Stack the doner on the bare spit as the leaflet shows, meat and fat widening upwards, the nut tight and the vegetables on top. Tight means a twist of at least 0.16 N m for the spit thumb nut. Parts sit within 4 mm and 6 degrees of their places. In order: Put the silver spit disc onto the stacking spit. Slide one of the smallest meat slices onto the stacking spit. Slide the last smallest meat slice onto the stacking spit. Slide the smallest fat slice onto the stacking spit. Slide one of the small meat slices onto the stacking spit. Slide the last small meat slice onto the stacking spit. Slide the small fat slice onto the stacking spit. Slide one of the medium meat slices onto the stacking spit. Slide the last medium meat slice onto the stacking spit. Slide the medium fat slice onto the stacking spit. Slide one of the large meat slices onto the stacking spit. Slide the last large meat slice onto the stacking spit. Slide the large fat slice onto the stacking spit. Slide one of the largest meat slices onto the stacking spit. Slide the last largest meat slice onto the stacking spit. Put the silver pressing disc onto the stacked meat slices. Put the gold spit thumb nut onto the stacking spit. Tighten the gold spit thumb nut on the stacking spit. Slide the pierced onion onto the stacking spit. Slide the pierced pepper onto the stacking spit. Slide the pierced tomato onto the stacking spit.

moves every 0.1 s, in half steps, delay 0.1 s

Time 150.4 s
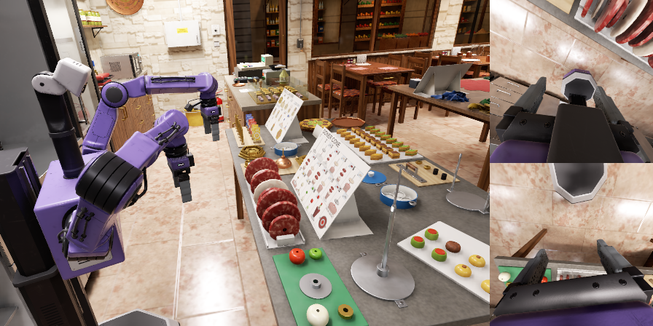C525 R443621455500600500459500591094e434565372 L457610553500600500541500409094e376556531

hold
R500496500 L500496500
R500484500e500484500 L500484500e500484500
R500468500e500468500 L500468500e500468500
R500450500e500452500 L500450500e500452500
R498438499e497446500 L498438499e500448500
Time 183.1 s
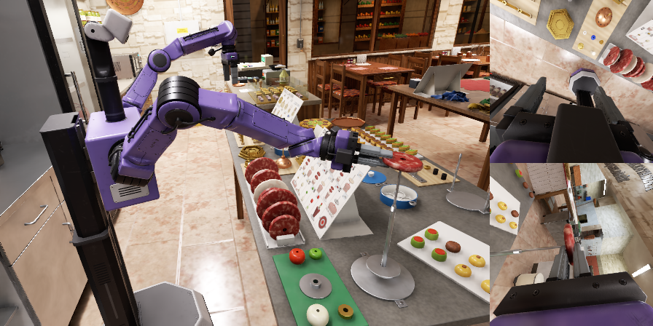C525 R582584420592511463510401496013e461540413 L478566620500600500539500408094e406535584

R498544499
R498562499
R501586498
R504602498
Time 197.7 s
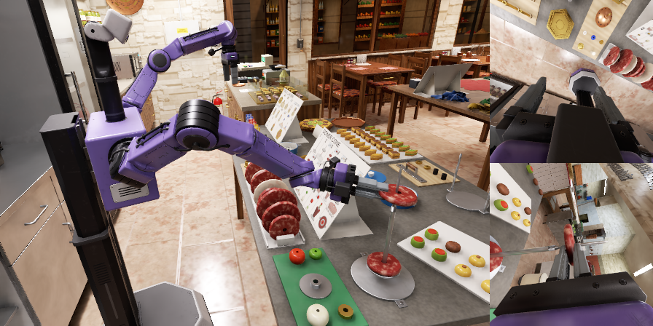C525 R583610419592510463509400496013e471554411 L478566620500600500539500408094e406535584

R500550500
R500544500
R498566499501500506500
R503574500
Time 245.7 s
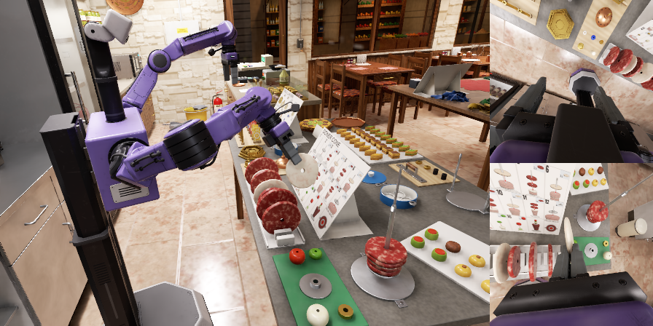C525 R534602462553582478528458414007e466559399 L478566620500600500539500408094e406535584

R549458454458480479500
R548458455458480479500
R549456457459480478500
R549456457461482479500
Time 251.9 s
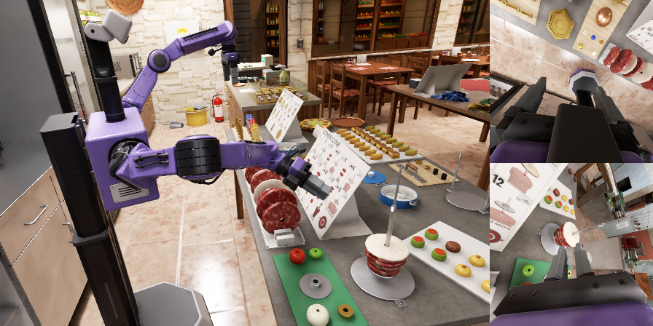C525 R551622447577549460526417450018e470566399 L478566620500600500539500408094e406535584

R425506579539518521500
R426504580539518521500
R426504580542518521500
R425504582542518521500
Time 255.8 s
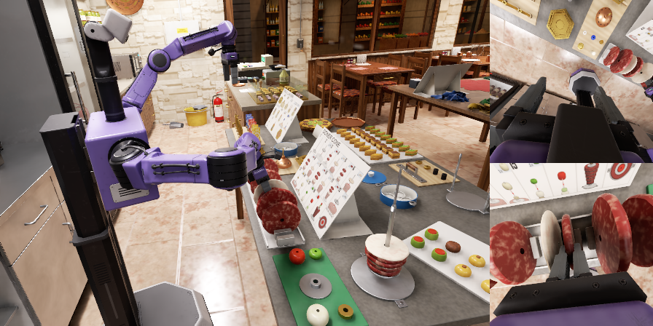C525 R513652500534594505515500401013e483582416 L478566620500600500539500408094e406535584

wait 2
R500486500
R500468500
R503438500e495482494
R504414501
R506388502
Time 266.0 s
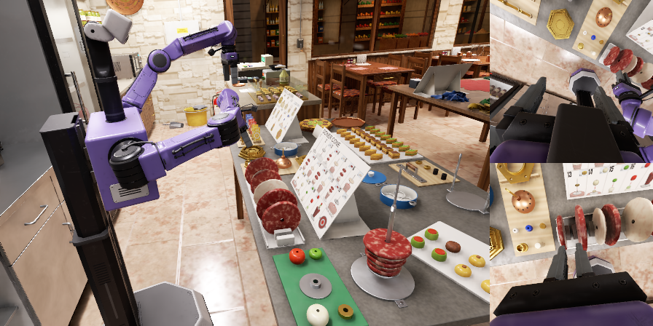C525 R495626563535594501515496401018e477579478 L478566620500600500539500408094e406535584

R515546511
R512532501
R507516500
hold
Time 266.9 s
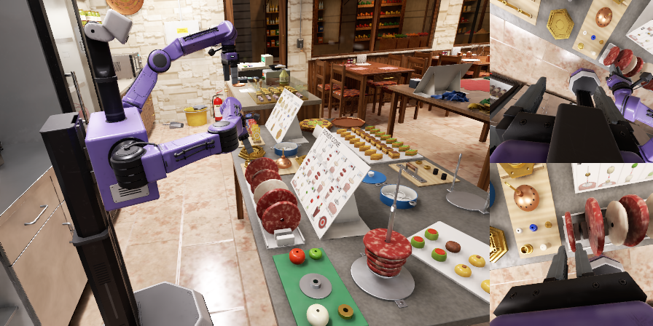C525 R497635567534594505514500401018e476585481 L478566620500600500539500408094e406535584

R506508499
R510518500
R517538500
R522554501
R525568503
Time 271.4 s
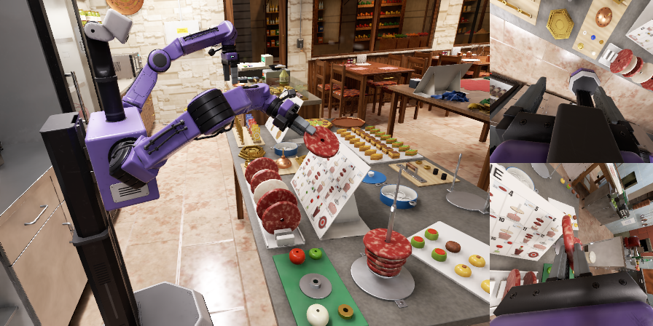C525 R549588481576550460526419448013e475550428 L478566620500600500539500408094e406535584

R560466378464484481500
R560464378464486481500
R560466378464486481500
R559468379466486482500
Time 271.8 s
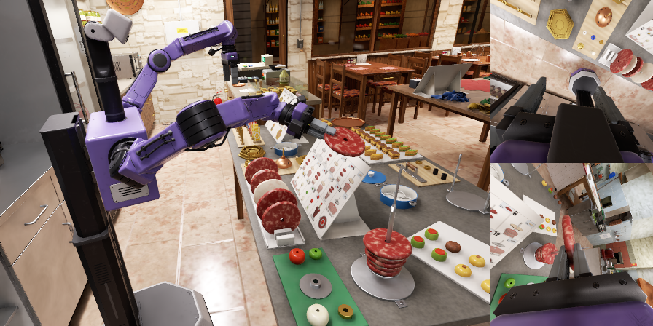C525 R560582460585533459521407469013e471553413 L478566620500600500538500408094e406535584

R559474379469488485500
R560482378475490487500
R560490378479492487500
R556496383483492490500
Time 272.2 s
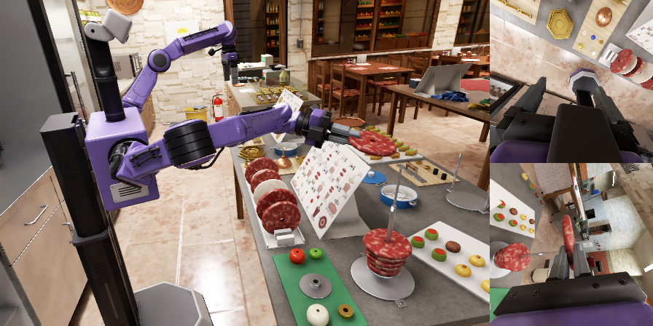C525 R571578439590518461514402487013e466559399 L478566620500600500539500408094e406535584

R552502392486494492500
R538516421489496495500
R523530452
R509532482
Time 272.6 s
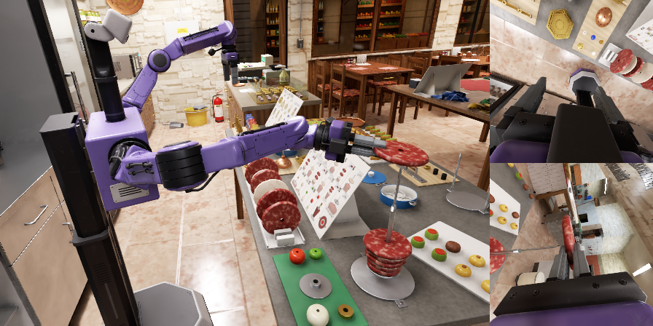C525 R579579422592511463510401495013e463567391 L478566620500600500539500408094e406535584

R501524496
hold
R497504500
hold
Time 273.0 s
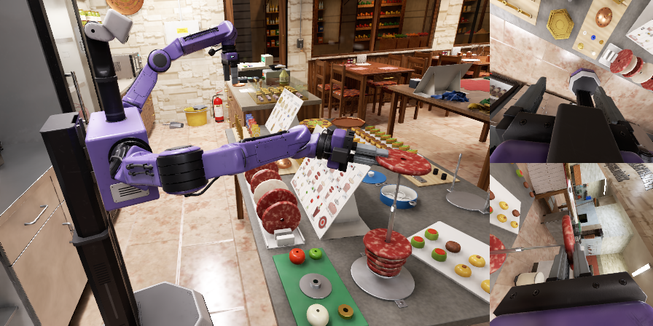C525 R580583420592511463510401496013e463569390 L478566620500600500539500408094e406535584

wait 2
R499508502
R496520502500498497500
R497542500
R500562500
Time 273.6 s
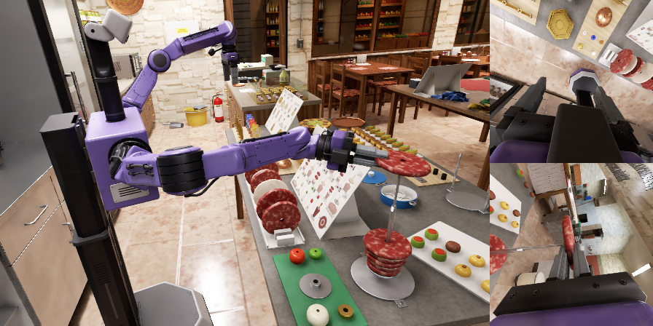C525 R580585421592511463510401496013e463569390 L478566620500600500539500408094e406535584

R504586498e514522505
R504602498e521520513
R504612498e522524514
R503606500
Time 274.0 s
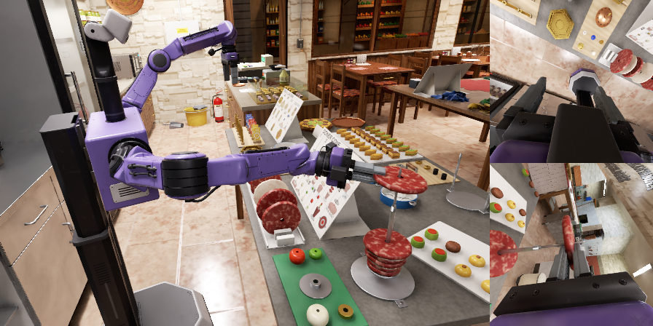C525 R580598420593510463509401496013e465573390 L478566620500600500539500408094e406535584

R500586500
R500564500
R498548499
R498550499
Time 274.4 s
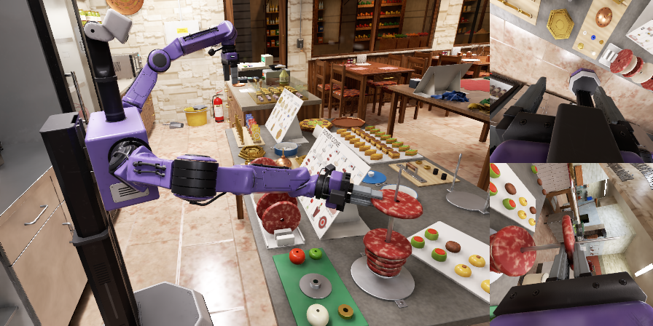C525 R580613420593509464508400496013e468575393 L478566620500600500539500408094e406535584

R500562500
R500582500
R500590500
R500584500
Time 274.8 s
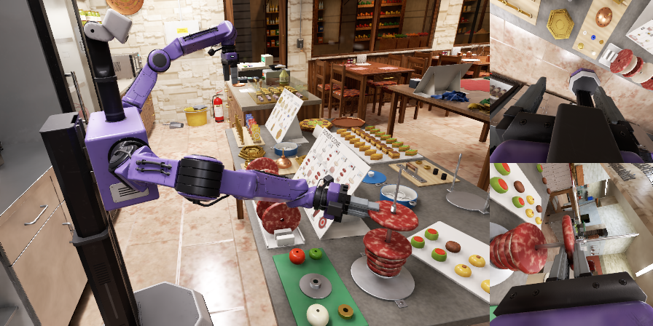C525 R580624421593510464509400496013e471577396 L478566620500600500539500408094e406535584

R500568500
R498552499499500502515
R500530500500500500505
hold
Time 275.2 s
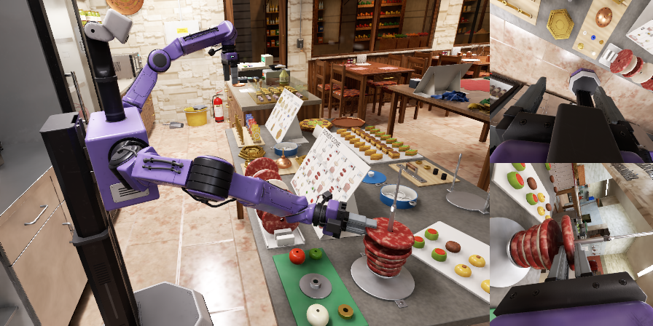C525 R580637420593510464509400496029e475581400 L478566620500600500539500408094e406535584

hold
hold
hold
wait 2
R486498505
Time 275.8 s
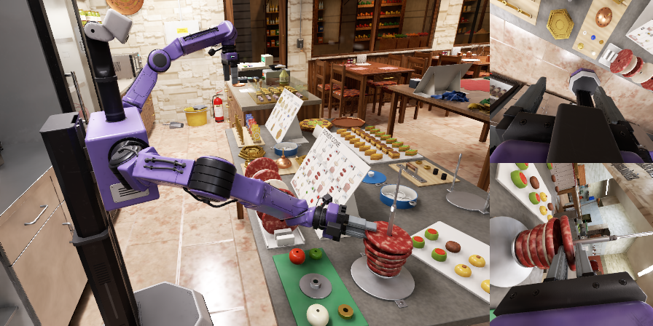C525 R580638421593510464509400496019e476581401 L478566620500600500539500408094e406535584

R472494512
R452486522503502502500
R442474532506504505500
R438452544516508509500
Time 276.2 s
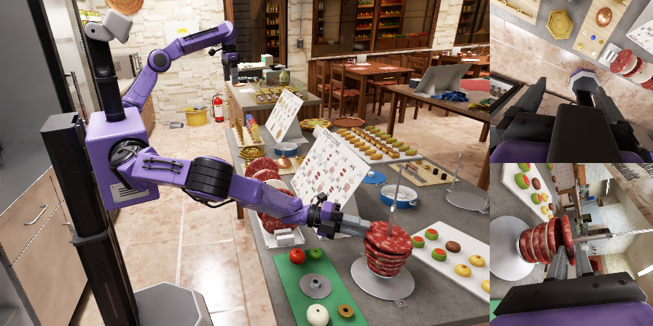C525 R573637423592512463510401494018e473579398 L478566620500600500539500408094e406535584

R440432558525512513500e477474478
R442426572534516518500
R439434584537518520494
R435454596540518520500
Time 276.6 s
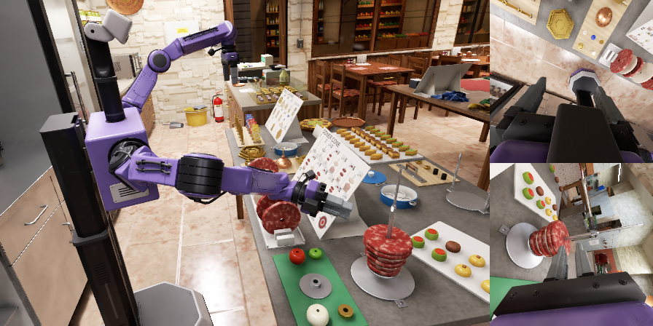C525 R564627433588524460517404480018e470576396 L478566620500600500539500408094e406535584

R429470604540518520500
R426488612539518521500
R425498616537518520500
R424504618537518520500
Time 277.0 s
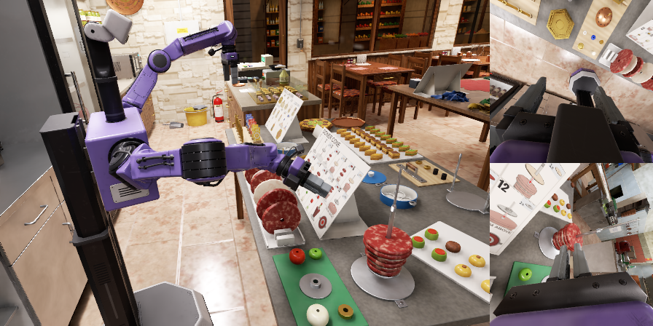C525 R552622450580543459524413456012e472569401 L478566620500600500539500408094e406535584

R425506619537518520500
R424506620539516521500
R422506619539516521500e528500560
R421506621539516521500
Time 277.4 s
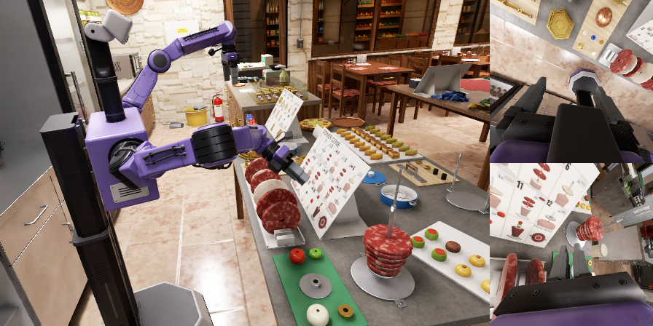C525 R539622470570560463528428436012e477565412 L478566620500600500539500408094e406535584

R422506619539518521500
R423506622539518521500
R423504622540518520500
R422504624540516520500
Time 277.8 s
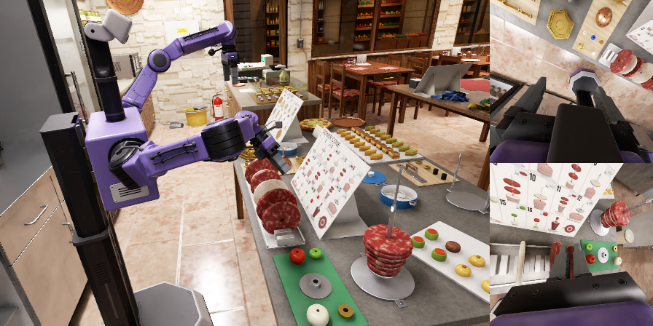C525 R524623493558577473527451417012e483566426 L478566620500600500539500408094e406535584

R422504624542516521500
R422504624541516522500
R423502625539516521500
R423502625539516521500
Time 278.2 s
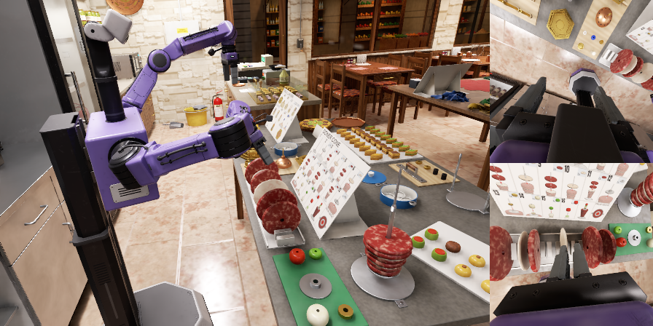C525 R513624511547587485524471407012e485569434 L478566620500600500539500408094e406535584

R426506622537516520500e510546567
R441522608534514518500
R461540588529512514500
R486552557518508509500
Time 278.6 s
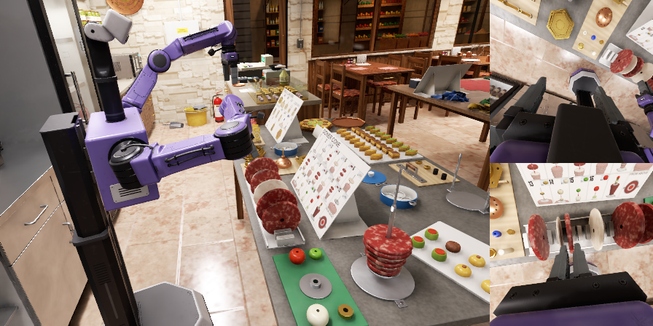C525 R501625531537593500517493402012e487576446 L478566620500600500539500408094e406535584

R503554530511504505500
R512544511
R509530504
R504516501
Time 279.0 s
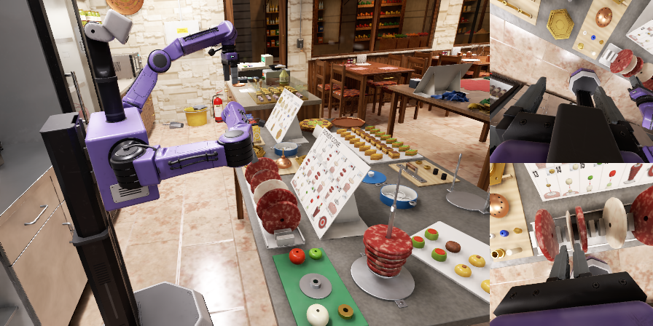C525 R501634536534594505514500401012e487583450 L478566620500600500538500408094e406535584

hold
hold
hold
R504508501
R510518500
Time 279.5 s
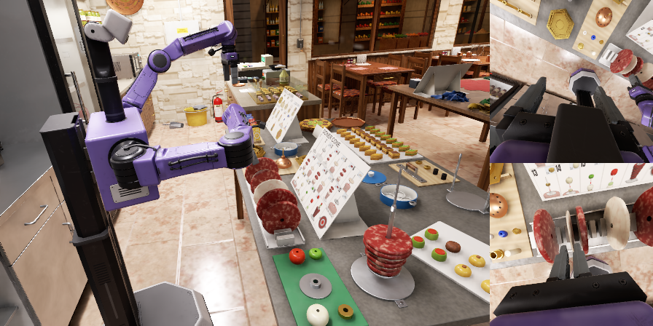C525 R502635536534594505514500401012e487585450 L478566620500600500539500408094e406535584

R516538502
R520552503
R523564502
R523564502
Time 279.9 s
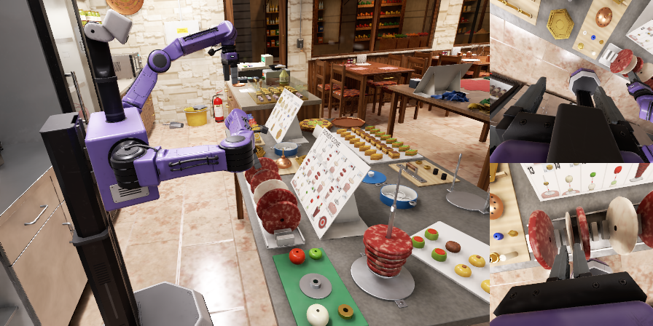C525 R504641537534594505514500401012e487587450 L478566620500600500539500408094e406535584

R519552501
R513538502
R507520500
hold
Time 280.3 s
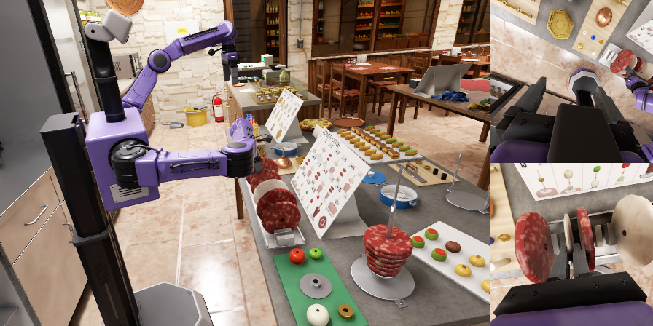C525 R508650537534594505514500401012e487592451 L478566620500600500539500408094e406535584

hold
R500500500500500500487
hold
hold
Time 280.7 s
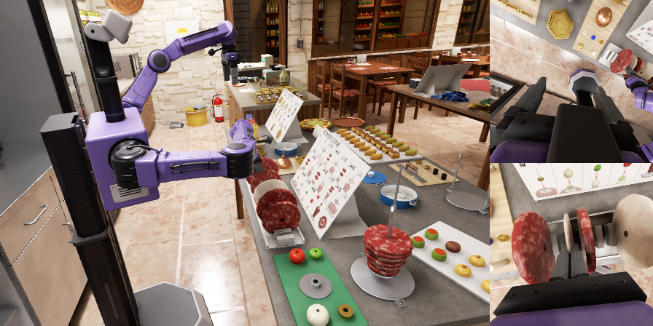C525 R508651537534594505514500401007e487593451 L478566620500600500539500408094e406535584

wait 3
R500484500
R500466500
R502432501
R503406500
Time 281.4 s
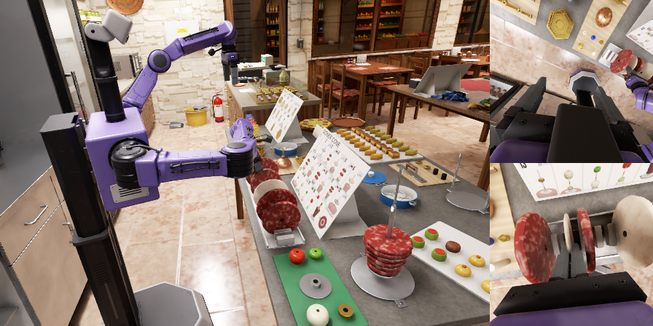C525 R508649537534594505514500401007e487592451 L478566620500600500539500408094e406535584

R506380502
R507368500
R511360498498500499500
R515362489497498498500
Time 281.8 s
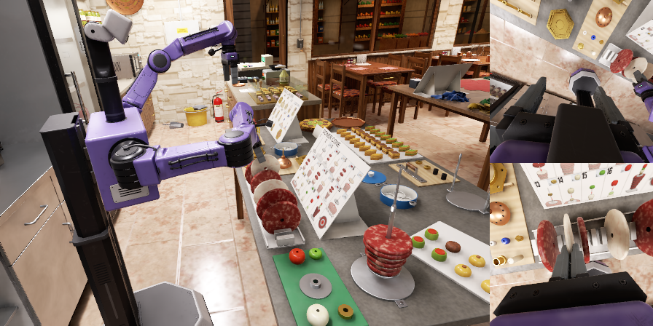C525 R509631537534594505515500401007e487582451 L478566620500600500539500408094e406535584

R530380462486494492500
R542406432475488487500e486434472
R557434405466484482500
R562452392461482482500
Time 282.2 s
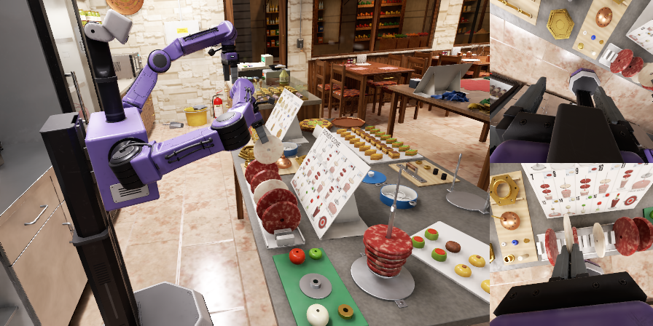C525 R513610532537593500518493402007e485569449 L478566620500600500539500408094e406535584

R566462387460482480500
R564464386458482479500
R564464386458482479500
R564462386458482479500
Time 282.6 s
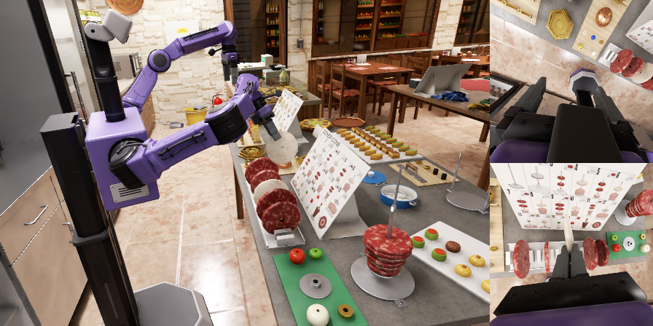C525 R524602514548586484526469408007e482561440 L478566620500600500539500408094e406535584

R566462387458482479500
R566462387458480479500
R564462388458480479500
R564462388458480479500
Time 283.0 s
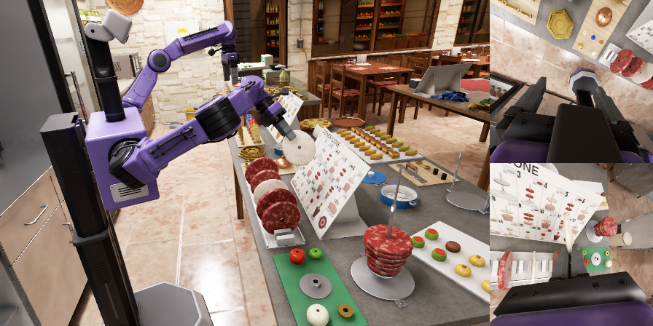C525 R535596494561574471530445422007e478555430 L478566620500600500539500408094e406535584

R564462388458482479500
R565462391458482479500
R565460391458482479500e477506433
R564460393458480479500
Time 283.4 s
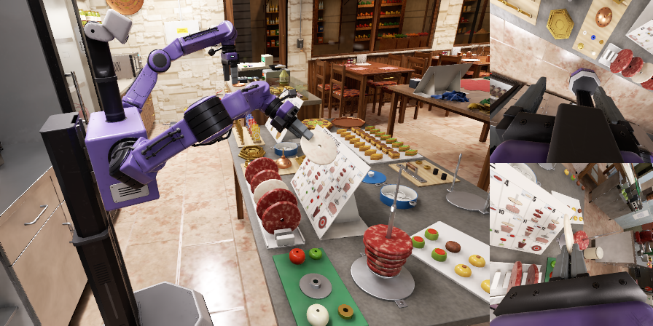C525 R546589475572558463530425442007e474552419 L478566620500600500539500408094e406535584

R564460393458480479500
R564460393458482479500
R564462388460482480500
R567466385464484481500
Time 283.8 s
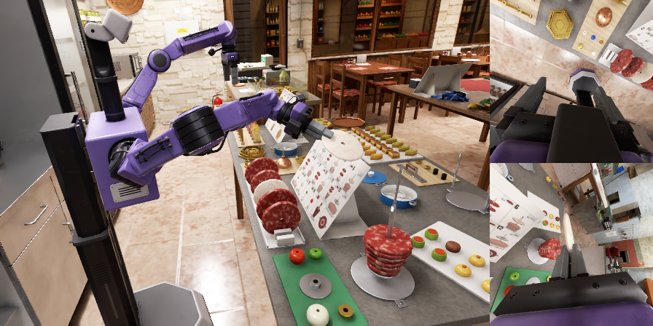C525 R558582457583539460526410465007e470555407 L478566620500600500539500408094e406535584

R569478382469486485500
R570486380475488487500
R569494382480490490500
R563502390484492491500
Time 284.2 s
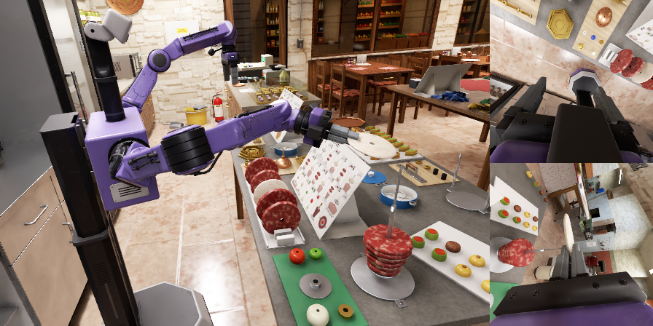C525 R570577437589523461519403486007e465562395 L478566620500600500539500408094e406535584

R548516418
R528532448494498495500
R513534479
R505526494
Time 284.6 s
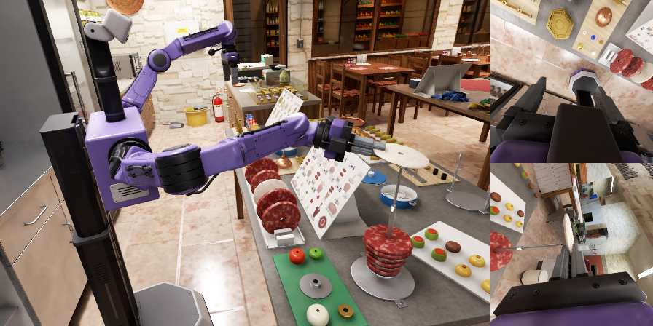C525 R579580421591517463516401493007e463569390 L478566620500600500539500408094e406535584

hold
hold
hold
R497512500
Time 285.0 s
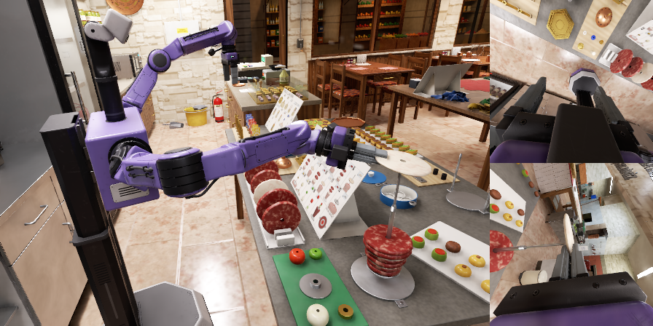C525 R579583421592516463515401494007e463570389 L478566620500600500539500408094e406535584

R497524500
R497546500e504518498
R500562500e506520499
R503586500e510522503
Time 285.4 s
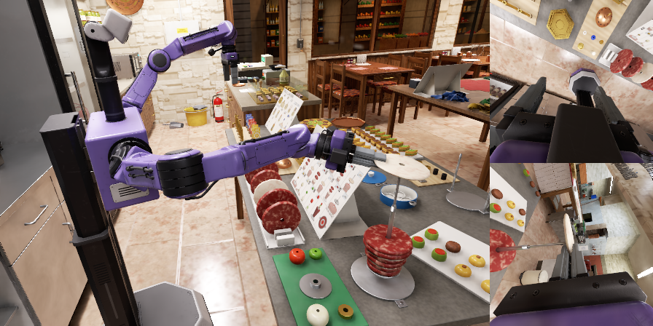C525 R579586421592516463515401494007e463571389 L478566620500600500539500408094e406535584

R506600499e512522504
R504610498e517520510
R501606498
R500586500
